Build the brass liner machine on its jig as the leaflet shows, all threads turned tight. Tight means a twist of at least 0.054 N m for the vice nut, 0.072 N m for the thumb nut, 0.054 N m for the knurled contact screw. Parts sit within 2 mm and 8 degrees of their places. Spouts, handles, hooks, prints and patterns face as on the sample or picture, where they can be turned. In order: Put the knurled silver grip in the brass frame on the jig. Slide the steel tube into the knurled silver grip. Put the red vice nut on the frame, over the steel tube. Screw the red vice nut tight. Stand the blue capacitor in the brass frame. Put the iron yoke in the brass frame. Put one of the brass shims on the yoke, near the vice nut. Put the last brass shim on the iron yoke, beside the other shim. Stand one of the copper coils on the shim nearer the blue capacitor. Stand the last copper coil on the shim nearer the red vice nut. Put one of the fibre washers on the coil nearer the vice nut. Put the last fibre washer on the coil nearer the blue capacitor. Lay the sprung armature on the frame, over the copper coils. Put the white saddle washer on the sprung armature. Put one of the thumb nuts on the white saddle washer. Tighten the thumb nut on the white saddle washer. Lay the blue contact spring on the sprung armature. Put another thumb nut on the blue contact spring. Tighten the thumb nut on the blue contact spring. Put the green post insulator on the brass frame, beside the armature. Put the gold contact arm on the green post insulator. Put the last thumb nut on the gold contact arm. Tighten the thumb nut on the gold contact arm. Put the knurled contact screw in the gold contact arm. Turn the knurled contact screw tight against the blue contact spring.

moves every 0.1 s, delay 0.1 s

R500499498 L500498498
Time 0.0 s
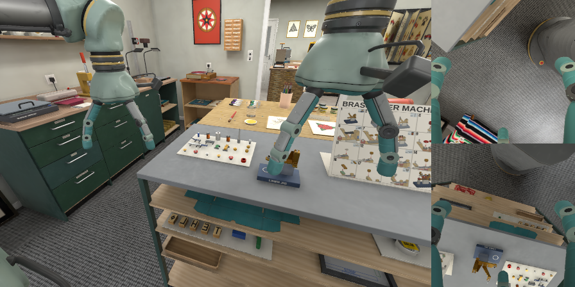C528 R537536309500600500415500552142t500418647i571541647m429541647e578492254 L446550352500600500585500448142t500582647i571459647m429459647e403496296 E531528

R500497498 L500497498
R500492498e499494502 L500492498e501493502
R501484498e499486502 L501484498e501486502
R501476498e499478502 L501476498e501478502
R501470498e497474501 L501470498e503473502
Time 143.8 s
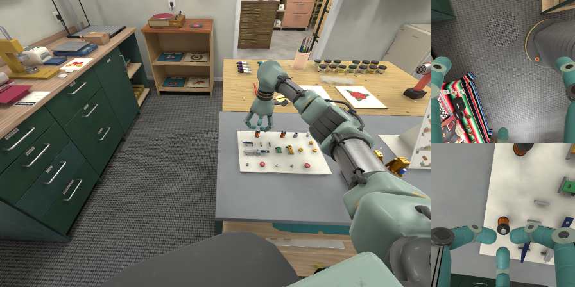C545 R546629400500600500464500407020t500482632i516509633m484509633e574576336 L370544270500600500595500530142t500582647i571459647m429459647e384490201 E482545

hold
hold
R501498498
R502498497
hold
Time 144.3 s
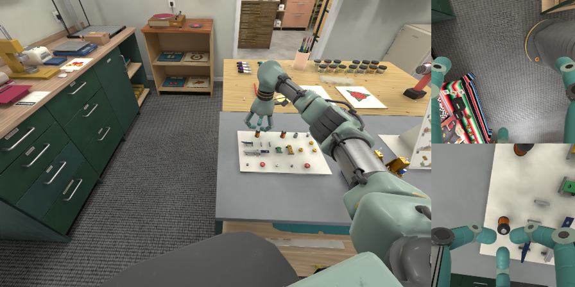C545 R546629400500600500464500407020t500482632i516509633m484509633e575576335 L370544270500600500595500530142t500582647i571459647m429459647e384490201 E482545

hold
hold
R500499499
R500500499
R500503499
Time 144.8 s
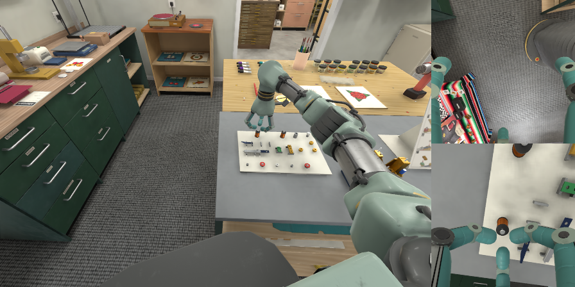C545 R547629400500600500464500407020t500482632i516509633m484509633e575576335 L370544270500600500595500530142t500582647i571459647m429459647e384490201 E482545

R501505499
R501506499
R501505498501500501500
R500506498
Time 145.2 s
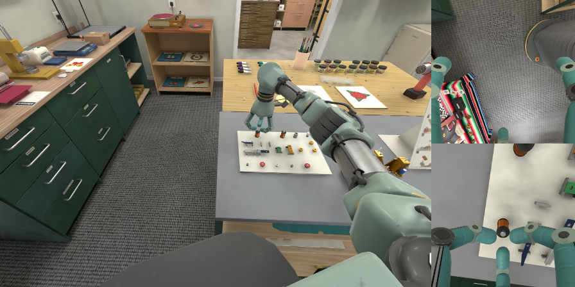C545 R547631400500600500464500407020t500482632i516509633m484509633e575577335 L370544270500600500595500530142t500582647i571459647m429459647e384490201 E482545

R501506498
R501506499
R500505499
R500505499
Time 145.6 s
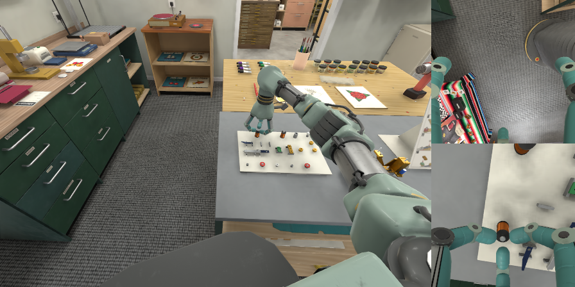C545 R547634400500600500465500406020t500482632i516509633m484509633e575578335 L370544270500600500595500530142t500582647i571459647m429459647e384490201 E482545

hold
hold
hold
Rt500501500i499500500m501500500
